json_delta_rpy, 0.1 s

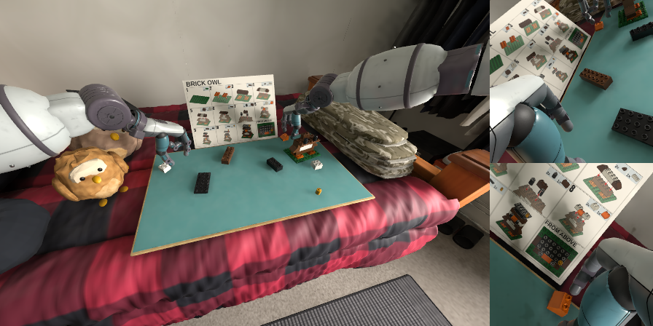R 888 -325 67, 0 0 -100, 98 22 0, 27, tips 21 25 153, 22 91 155, 9 55 93. L 747 152 99, 1 0 -100, -73 68 -1, 27, tips 21 -25 153, 22 -91 155, 8 -54 93. Camera 262 -13 480, 73 -12 -68, -16 -99 0

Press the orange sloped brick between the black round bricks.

{"right": {"position": {"x": 0.1, "y": -0.1, "z": 0.0}}, "left": {"position": {"x": -0.3, "y": 15.8, "z": -5.7}, "rotation": {"roll": -0.2, "pitch": 0.1, "yaw": 0.9}, "grip": 0.23}}
